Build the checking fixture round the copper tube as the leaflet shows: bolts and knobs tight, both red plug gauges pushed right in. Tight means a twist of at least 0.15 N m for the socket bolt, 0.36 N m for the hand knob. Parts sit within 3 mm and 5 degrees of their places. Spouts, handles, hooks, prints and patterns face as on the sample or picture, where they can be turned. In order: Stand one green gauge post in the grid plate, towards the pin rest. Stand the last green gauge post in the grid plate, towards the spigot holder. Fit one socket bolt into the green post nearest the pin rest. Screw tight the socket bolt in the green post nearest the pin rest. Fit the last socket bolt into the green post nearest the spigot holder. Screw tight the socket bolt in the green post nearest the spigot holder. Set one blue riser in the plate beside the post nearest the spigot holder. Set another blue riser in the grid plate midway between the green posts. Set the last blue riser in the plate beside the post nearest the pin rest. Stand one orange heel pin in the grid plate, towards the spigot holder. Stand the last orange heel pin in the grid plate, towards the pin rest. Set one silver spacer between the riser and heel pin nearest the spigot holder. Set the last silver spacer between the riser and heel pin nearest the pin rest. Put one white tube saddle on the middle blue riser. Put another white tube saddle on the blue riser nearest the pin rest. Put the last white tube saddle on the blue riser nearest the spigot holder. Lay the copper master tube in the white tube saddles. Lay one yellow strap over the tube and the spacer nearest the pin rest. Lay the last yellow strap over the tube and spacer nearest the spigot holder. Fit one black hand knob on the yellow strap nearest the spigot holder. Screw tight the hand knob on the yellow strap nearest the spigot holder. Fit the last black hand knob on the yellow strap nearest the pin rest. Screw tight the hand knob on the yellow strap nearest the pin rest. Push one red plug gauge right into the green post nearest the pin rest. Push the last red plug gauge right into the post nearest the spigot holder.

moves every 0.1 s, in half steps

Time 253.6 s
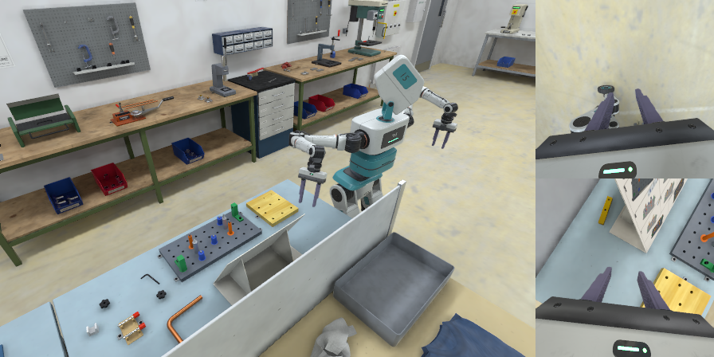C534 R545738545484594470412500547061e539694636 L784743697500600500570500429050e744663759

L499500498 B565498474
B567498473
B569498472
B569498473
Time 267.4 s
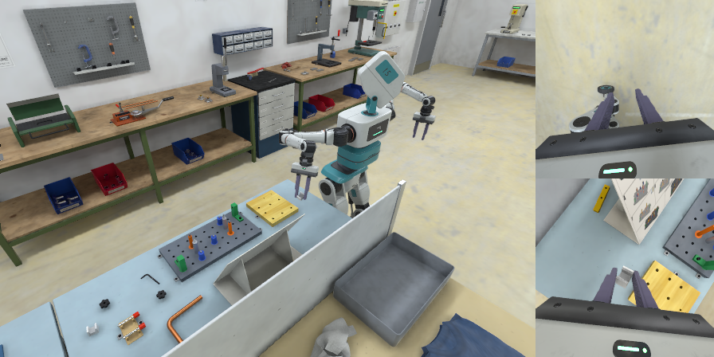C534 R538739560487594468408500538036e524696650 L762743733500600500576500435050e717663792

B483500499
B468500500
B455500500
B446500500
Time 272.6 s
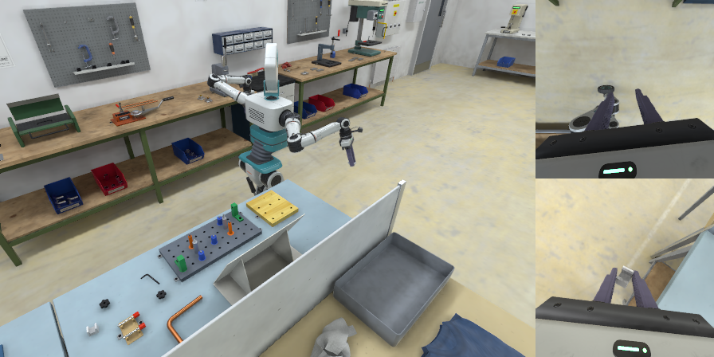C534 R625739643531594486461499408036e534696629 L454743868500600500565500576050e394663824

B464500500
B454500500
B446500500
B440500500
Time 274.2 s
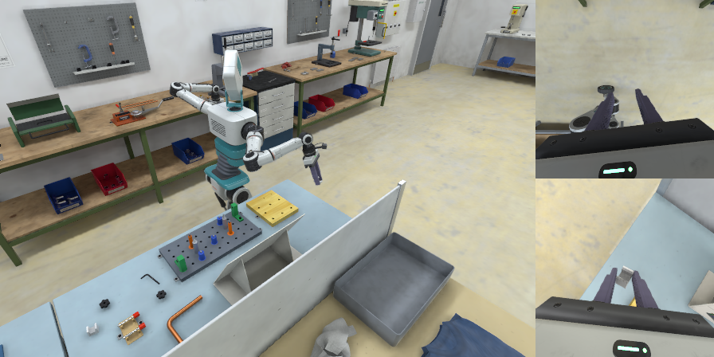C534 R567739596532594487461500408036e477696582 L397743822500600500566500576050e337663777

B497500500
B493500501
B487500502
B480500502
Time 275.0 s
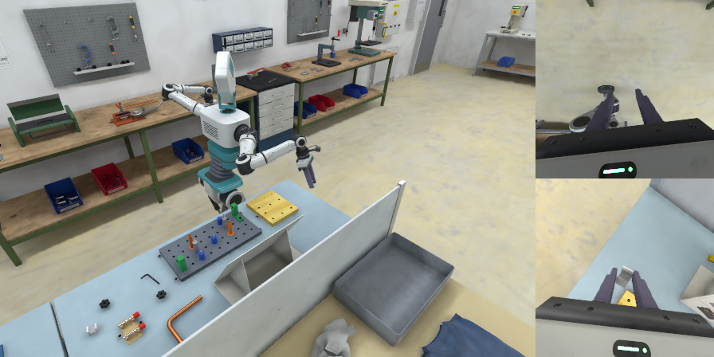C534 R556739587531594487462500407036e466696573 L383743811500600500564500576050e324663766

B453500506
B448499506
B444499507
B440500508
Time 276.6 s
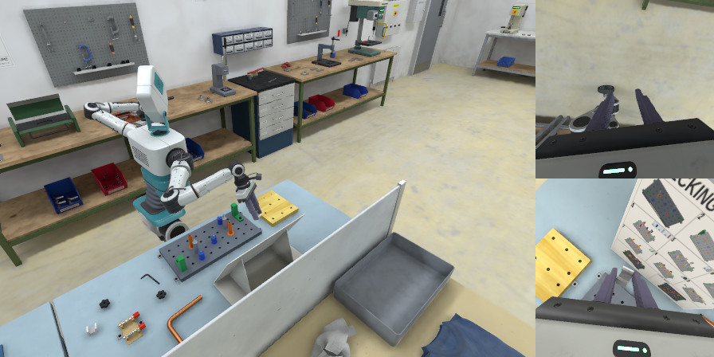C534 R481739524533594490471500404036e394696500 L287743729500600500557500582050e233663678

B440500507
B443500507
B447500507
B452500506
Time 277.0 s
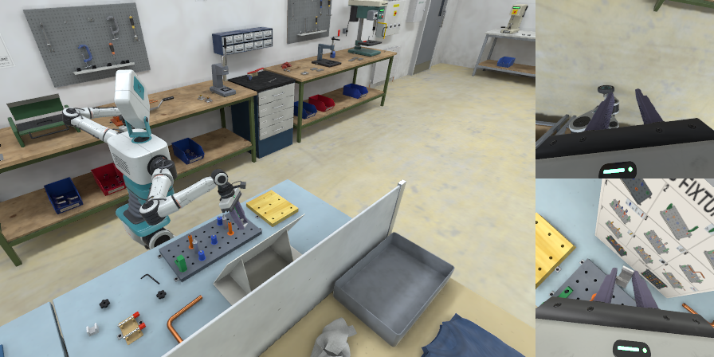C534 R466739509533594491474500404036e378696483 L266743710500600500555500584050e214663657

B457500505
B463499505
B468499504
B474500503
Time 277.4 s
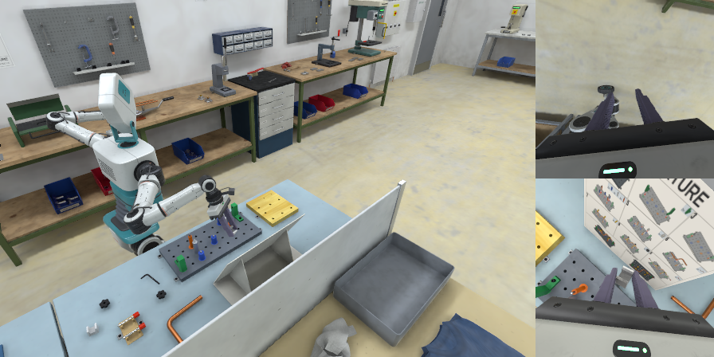C534 R455739498533594491475500403036e369696472 L253743696500600500553500584050e201663643

B480500502
B486500502
B492500501
B498500497
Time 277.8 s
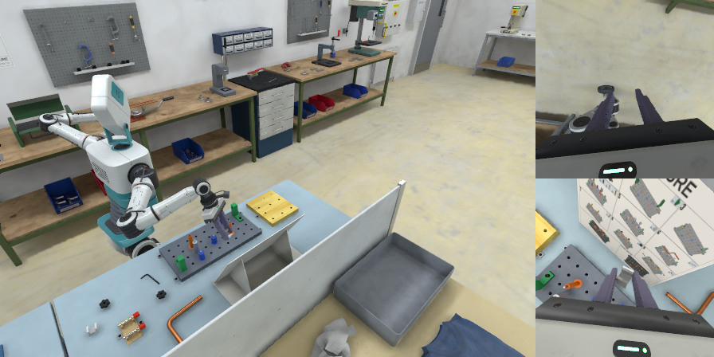C534 R452739494533594492476500403036e365696467 L248743691500600500553500585050e196663638

B501500486
B501500470
R499500498 L502500499 B500500455
R496500495 B499500443
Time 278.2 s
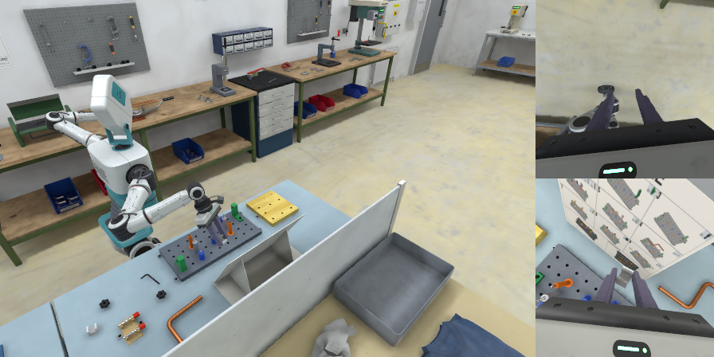C534 R446739485532594489470500405036e356696462 L256743694500600500558500581050e202663647

L502500501 B499500435
B500500432
B500500435
L500500500 B500500441
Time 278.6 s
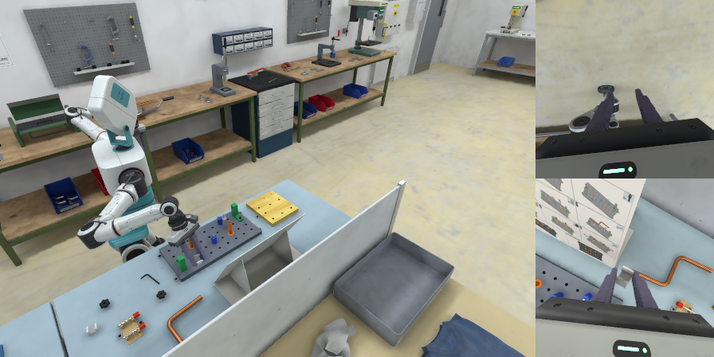C534 R422739455530594483449500414036e331696454 L284743702500600500575500566050e219663666

B500500451
B500500465
R502500501 L498500501 B500500481
hold
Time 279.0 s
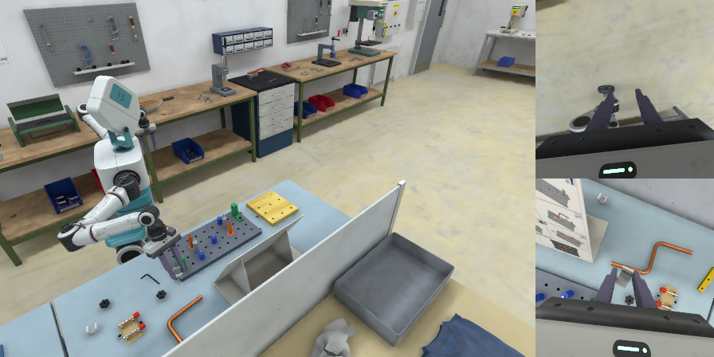C534 R408739442528594479440500420036e317696451 L298743703500600500582500558050e229663674

R502500501 L498500501
hold
hold
hold
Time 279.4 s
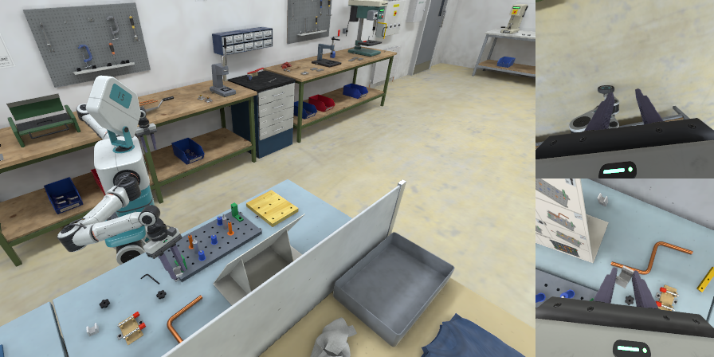C534 R409739443527594479440500420036e318696451 L297743703500600500582500558050e229663674

R506506521497486497500
R515514546496472493500
R524522574494454487500
R530528596493440483500e474530510
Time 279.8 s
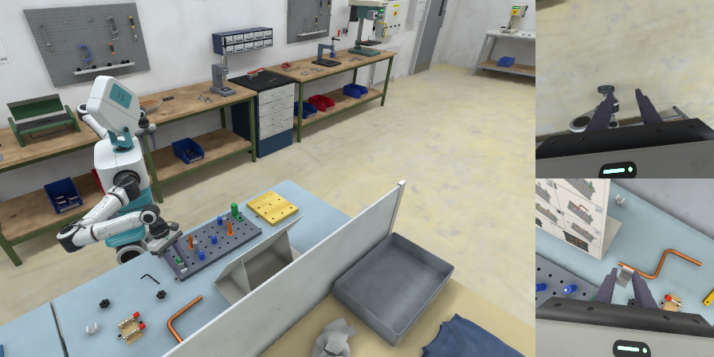C534 R412742452536592483457500409036e315698452 L297743703500600500582500558050e229663674

R532532610494434481500e478540510
R533532615498432480500e482538509
R532532618502430479500e488536510
R530532618505430480500e500538506
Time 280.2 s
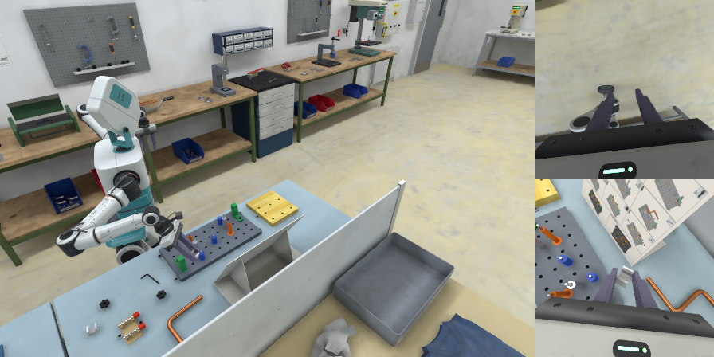C534 R419749477553584504507499400036e311706454 L297743703500600500582500558050e229663674

R528532619507430479500
R527532621509430481500
R524532620511430482500e543526492
R522532619514430483500e559530489
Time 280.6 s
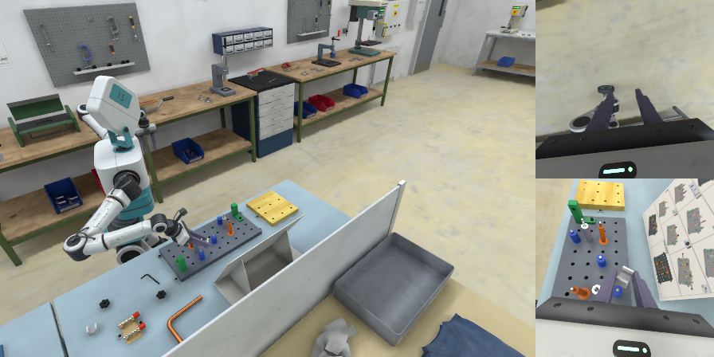C534 R424756500555576533551500414036e317712453 L297743703500600500582500558050e229663674

R519528611515434485500e569526488
R516526597513442488500e579520492
R510518570510458493500e563512494
R506510542507476496500e541508499
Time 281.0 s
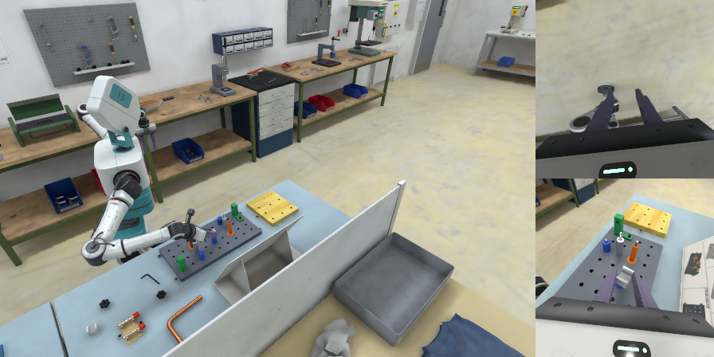C534 R428762524538566565586500449036e332717452 L298743703500600500582500558050e229663674

R501504518501488498500
hold
R500500500500500500500
hold
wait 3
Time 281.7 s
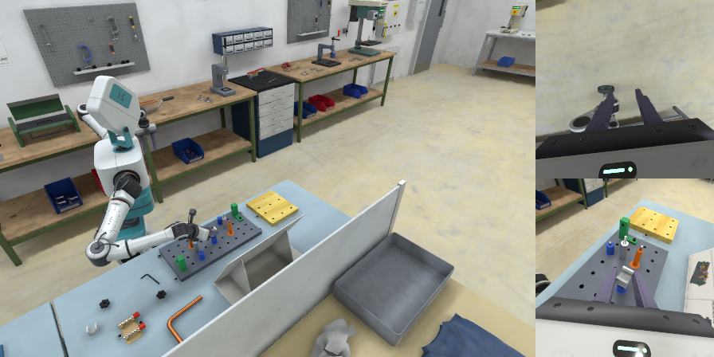C534 R428762527536564568589500453036e335717451 L297743703500600500582500558050e229663674

R499508498500502500500
R498516499498502501500
R498518501498502501500
R500516500
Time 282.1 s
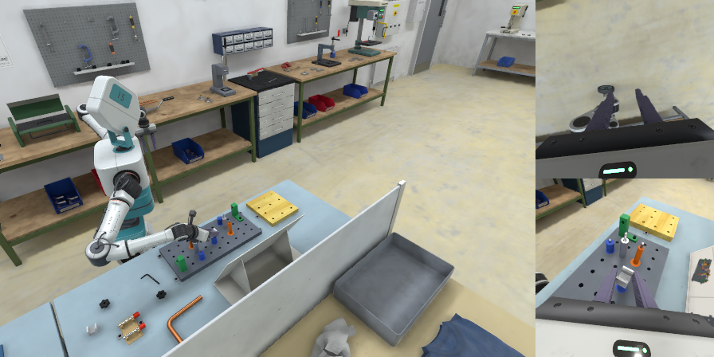C534 R428765527536565567588500452036e335717451 L297743703500600500582500558050e229663674

R500516500
R500516500
hold
hold
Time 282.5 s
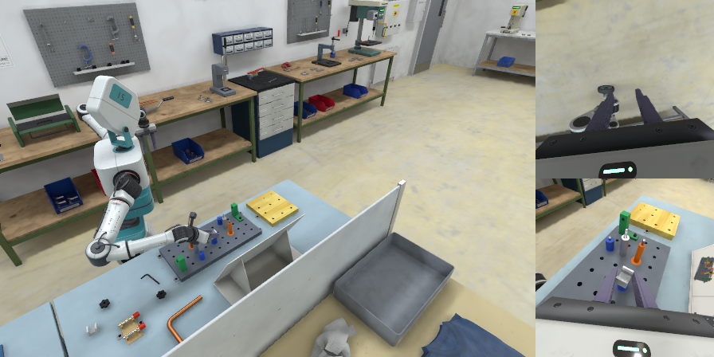C534 R428767527537565567588499452036e335717451 L297743703500600500582500558050e229663674

hold
R500500500500500500500
hold
hold
hold
R500500500500500500515
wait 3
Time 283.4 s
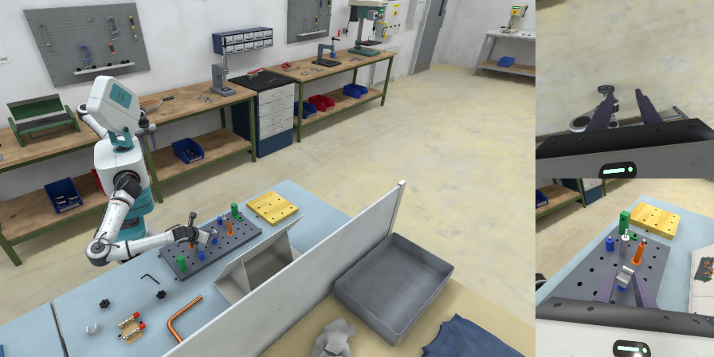C534 R428767527537565567588499452036e335717451 L297743703500600500582500558050e229663674

hold
hold
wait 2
R500478500
R500456494500502500500
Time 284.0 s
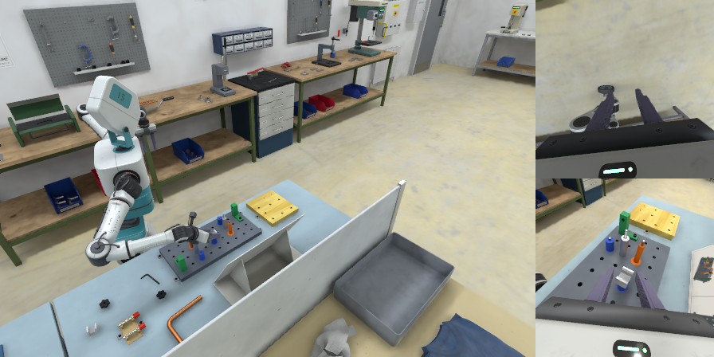C534 R428766527537565567588500452051e335717451 L297743703500600500582500558050e229663674

R503448460507512496500e459512508
R507452423514524492500e424532520
R509470395519532486500e410534528
R510492383520536484500e414508525
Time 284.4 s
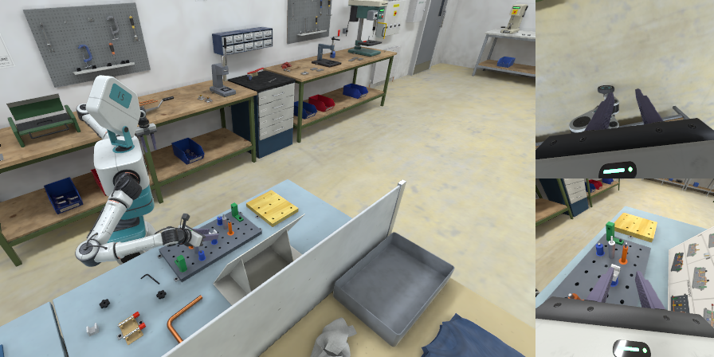C534 R429756512551556565579499439051e321721455 L297743703500600500582500558050e229663674

R510504376518536484500e428488519
R510506374515534485500e449476511
R507506373509530489500e470468503
R503508372505526494500e486456494
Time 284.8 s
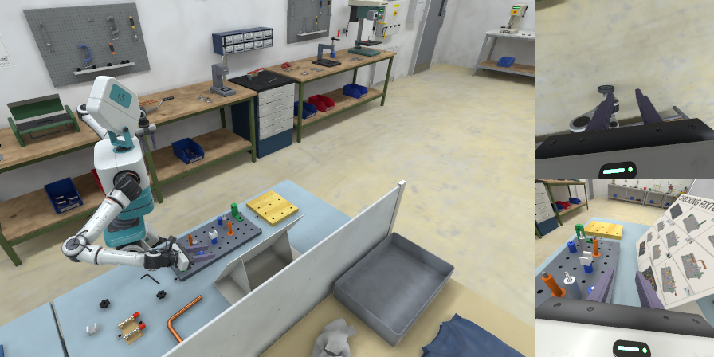C534 R431757484571543555561500421051e309716457 L297743703500600500582500558050e229663674

R499508373500520500500e498466492
R498508376495516506500e510480491
R502510377494514508500
R511514378493516512514
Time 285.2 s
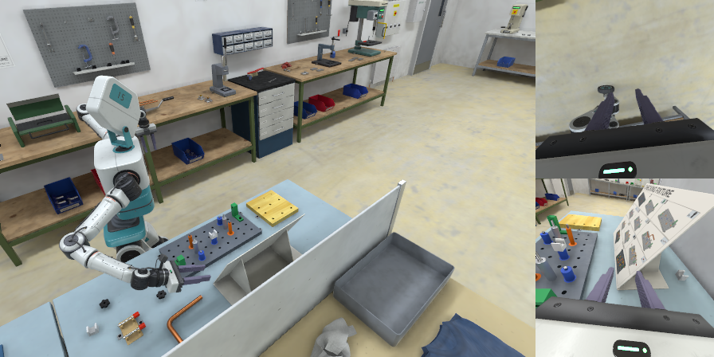C534 R431759457577546545550500414051e311711455 L297743703500600500582500558050e229663674

R534520386494520514500
R560524399493524512500
R586528417495530512500
R604530435495534510500
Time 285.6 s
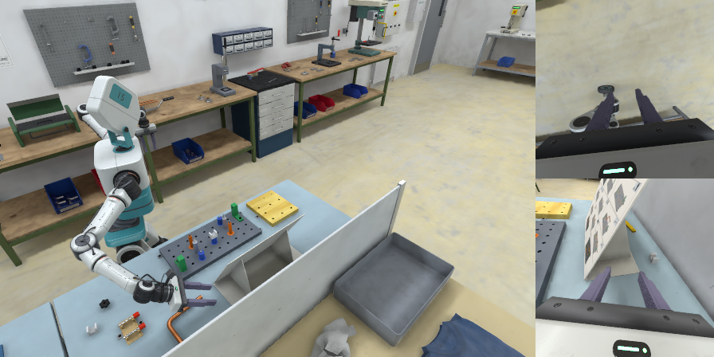C534 R443764434578554530535501406065e327708450 L297743703500600500582500558050e229663674

R613530453496534507500
R617528464498534507500
R613528474498534507500
R603526481499530504500
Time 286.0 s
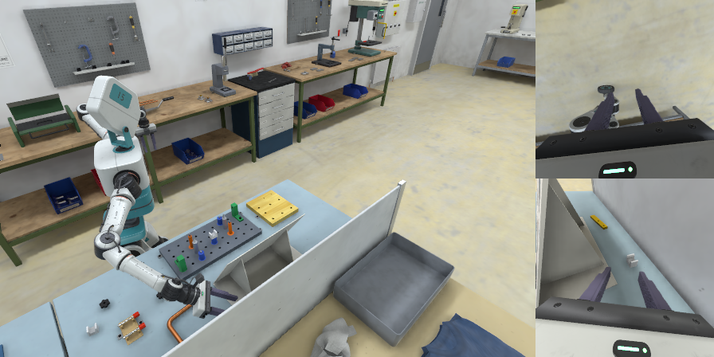C534 R467770425580559509511501401065e349704450 L297743703500600500582500558050e229663674

R575518487499522502500
R548510492499514502500
R522506498498508501500
hold
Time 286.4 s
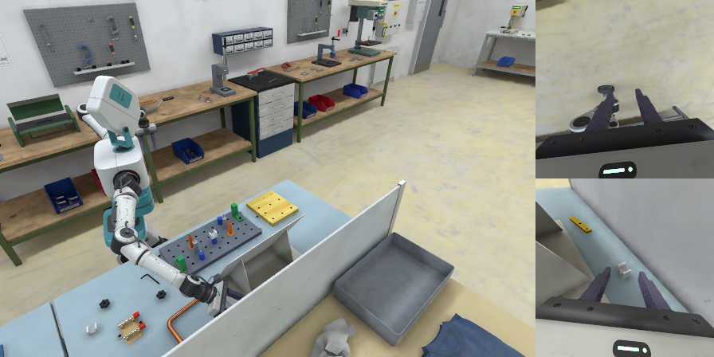C534 R479772423580560500500500400065e362702452 L297743703500600500582500558050e229663674

hold
hold
hold
R513514502
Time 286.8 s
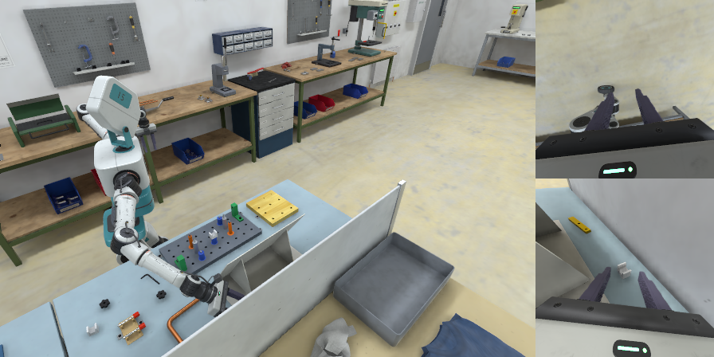C534 R479773423580560499499500400065e362702452 L297743703500600500582500558050e229663674

R526526503502500501500e549494519
R529522500
R522518496
R520518496
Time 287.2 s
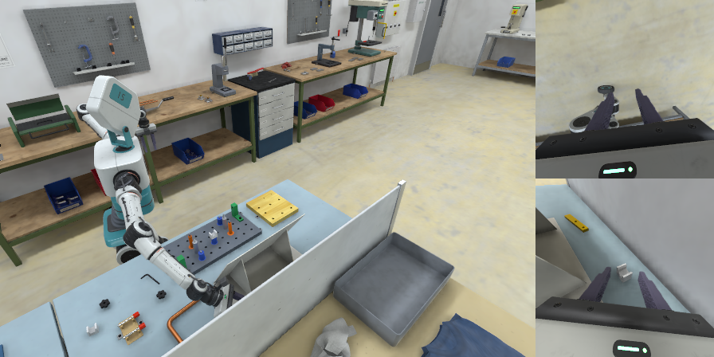C534 R484778423579561500499501400065e374700457 L297743703500600500582500558050e229663674

R521520500
R525518499499502498500
R525520499
R519518501500500500460
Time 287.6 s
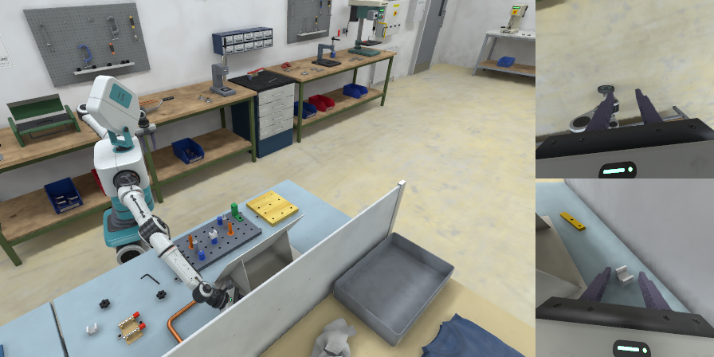C534 R489782423580560500499500400065e385702464 L297743703500600500582500558050e229663674

R511510501500500500460
R504500499500502500460
R499498498500502500460
R498500501500500500490
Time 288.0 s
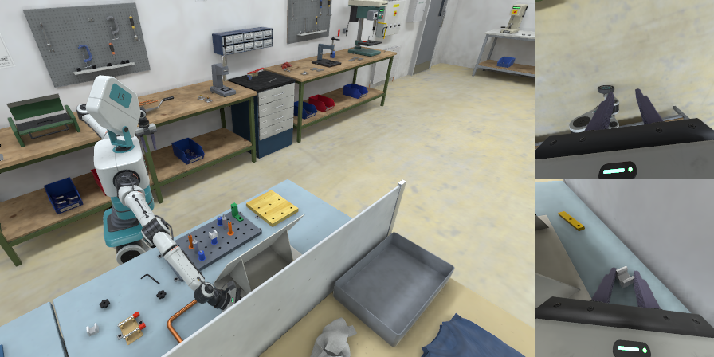C534 R490783423580561499499500400040e387704466 L297743703500600500582500558050e229663674

R500500500500500500490
R500500500500500500490
hold
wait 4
R484484503500494500500e471486477
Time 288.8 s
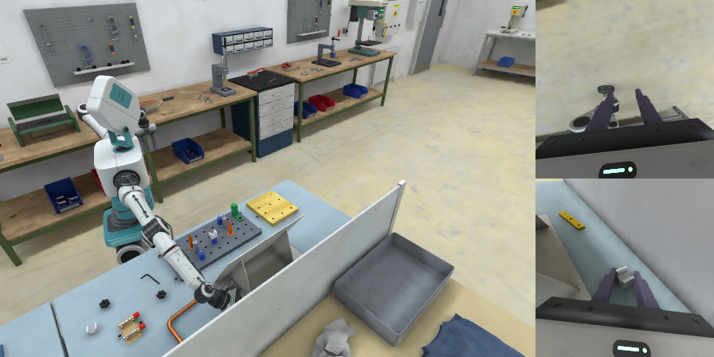C534 R490783423580561499499500400040e387704465 L297743703500600500582500558050e229663674

R465472510500488500500e441474455
R434470523501476498500
R405480538501462498500
R389484540501456498500e407482458
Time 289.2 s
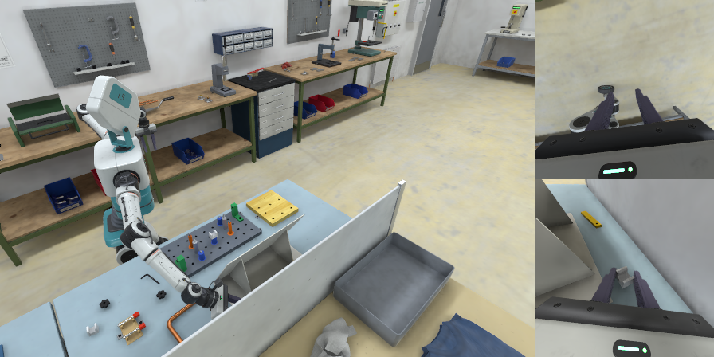C534 R477778428579560513516500401040e369699455 L297743703500600500582500558050e229663674

R383486542501456498500
R382488544503454497500
R382488546503454497500
R382486553502454499500
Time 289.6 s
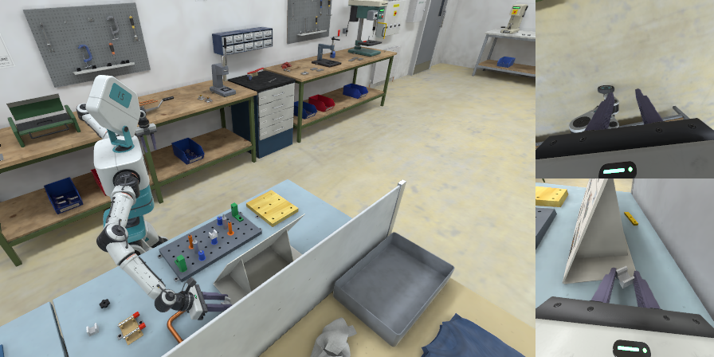C534 R451775437572557538547500412040e352696450 L297743703500600500582500558050e229662674

R386484560502454499500
R396480574504454499500
R411476588504456499500
R434474602502458501500
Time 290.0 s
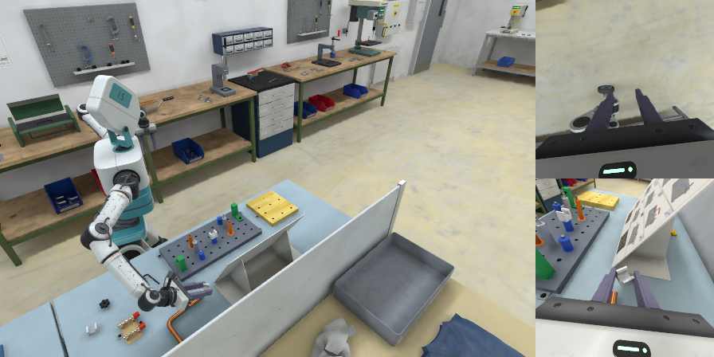C534 R431771450559556558570500429040e340690449 L297743703500600500582500558050e229662674

R454474615501456502500
R465478623499450502500
R468480621499444502500
R470484621499438502500
